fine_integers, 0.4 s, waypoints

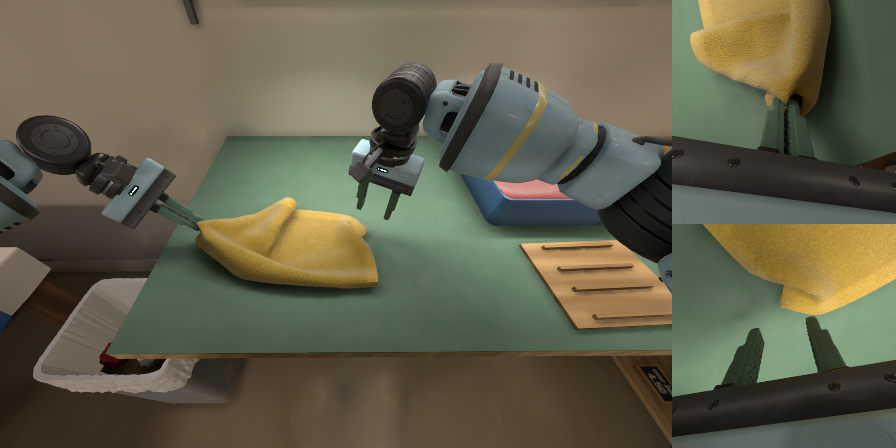R 574 -75 71, 3 7 -100, 41 91 8, 46. L 547 269 58, 0 -64 -77, -72 54 -44, 3. Base. Head 0 48. Camera 221 0 414, 67 0 -74, 0 -100 0
57449,-7535,7133,6640,30515,1239,4565,54692,26901,5835,10624,-25167,9060,322,0,0,0,2,8367

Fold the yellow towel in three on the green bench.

57249,-7335,5733,4387,31042,993,4565,54689,26874,5888,10615,-25172,9078,427,-7,19,0,1,8362
